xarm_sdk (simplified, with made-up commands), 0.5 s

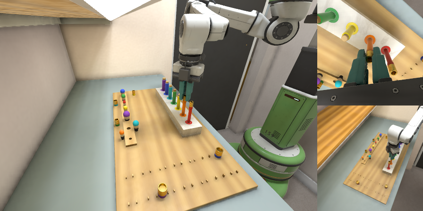R 800 102 1052, 0 0 -100, -71 71 0, 14. Camera 1030 531 1293, -24 -83 -51, -96 28 1
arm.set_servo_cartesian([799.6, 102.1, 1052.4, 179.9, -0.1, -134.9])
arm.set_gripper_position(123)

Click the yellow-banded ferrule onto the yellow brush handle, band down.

arm.set_servo_cartesian([800.0, 101.6, 1057.7, 179.9, -0.1, -135.4])
arm.set_gripper_position(259)
